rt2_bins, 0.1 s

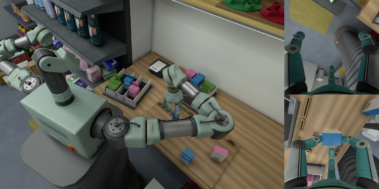R 378 -325 159, -1 -19 -98, -95 31 -5, 43, tips 0 -34 146, 29 19 146, -18 10 143. L 272 400 205, 0 0 -100, 68 -74 0, 142, tips 0 82 147, 71 -41 147, -71 -41 147. Base. Camera -200 -450 929, 57 32 -75, 50 -87 1

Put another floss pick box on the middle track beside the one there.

0 131 146 132 129 127 145 204 128 128 128 128 128 128 128 128 128 128 128 128 128 128 128 0 128 128 128 128 128 128 128 128 128 128 128 128
